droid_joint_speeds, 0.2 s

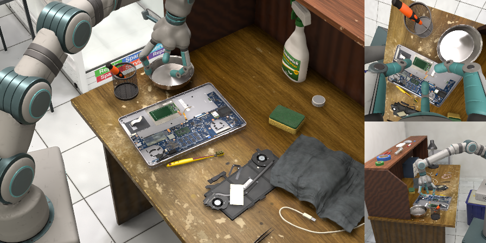R joints -43 38 17 54 10 80 34, 505 428 150, -23 2 -97, 97 12 -23, 60, tips 0 -49 178, 30 17 164, -31 18 166. Camera 194 -957 1361, 18 68 -71, 96 -28 -3

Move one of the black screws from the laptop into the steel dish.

[0.07, -0.01, 0.07, 0.04, -0.14, -0.22, -0.70, 0.78, 0.000, 0.034, -0.047, -0.028, -0.016, 0.000, 0.027, -0.017, -0.001]
